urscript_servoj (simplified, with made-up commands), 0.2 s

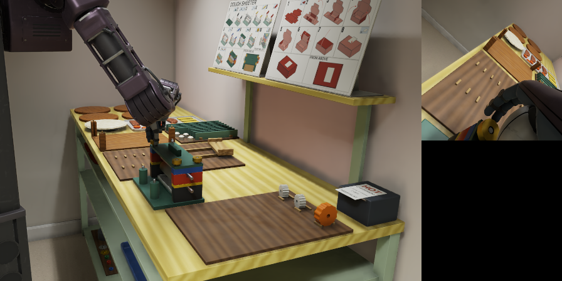R joints 19 30 -47 102 51 -60 -28, 392 -28 138, 0 0 -100, 34 94 0, 35, tips 13 15 104, 20 63 105, 6 63 105, -9 34 56, -18 33 50. Torso joints 930. Base. Camera -362 -1057 486, 68 69 -26, 72 -70 3
servoj([0.3344, 0.5274, -0.8181, 1.7845, 0.8841, -1.0413, -0.4828])
rq_move(144)
set_thumb([0.013, 0.015, 0.104])
set_index([0.020, 0.063, 0.105])
set_middle([0.006, 0.063, 0.105])
set_ring([-0.009, 0.034, 0.056])
set_little([-0.018, 0.033, 0.050])
set_torso([0.930])
set_base([0.000, 0.000, 0.0000])

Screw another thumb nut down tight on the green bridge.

servoj([0.3383, 0.5280, -0.8175, 1.7785, 0.8906, -1.0395, -0.4885])
rq_move(143)
set_thumb([0.013, 0.016, 0.104])
set_ring([-0.009, 0.034, 0.055])
